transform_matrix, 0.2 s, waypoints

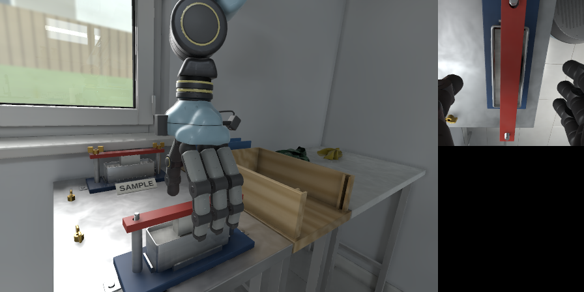R 576 74 966, -3 0 -100, -94 34 3, 132, tips 0 -79 177, 30 77 178, 0 76 178, -30 76 178. Camera 345 354 1147, 53 -82 -21, -83 -56 7
matrix: -0.342 -0.939 -0.033 0.576 -0.940 0.342 0.005 0.074 0.007 0.033 -0.999 0.966; gripper: 0.132; thumb: 0.000 -0.079 0.177; index: 0.030 0.077 0.178; middle: 0.000 0.076 0.178; ring: -0.030 0.076 0.178

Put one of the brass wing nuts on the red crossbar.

matrix: -0.334 -0.942 -0.034 0.596 -0.943 0.334 0.005 0.084 0.007 0.034 -0.999 0.991; gripper: 0.116; thumb: 0.000 -0.072 0.177; index: 0.030 0.066 0.178; middle: 0.000 0.065 0.178; ring: -0.030 0.066 0.178
